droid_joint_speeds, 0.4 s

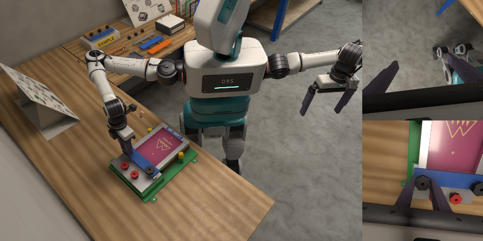R joints 68 106 -67 129 -84 88 73, 271 -440 105, 0 0 -100, 76 65 0, 37. L joints 157 78 -117 123 123 -115 49, 279 349 289, 0 0 -100, 0 -100 0, 128. Torso joints 376. Base. Camera 932 -223 1026, -66 3 -75, 7 100 -2

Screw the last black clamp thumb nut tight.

[-0.04, 0.00, 0.03, -0.01, 0.00, -0.01, 2.09, 1.00, 0.00, 0.00, 0.00, 0.00, 0.00, 0.00, 0.00, 0.00, 0.001, 0.000, 0.000, 0.000]
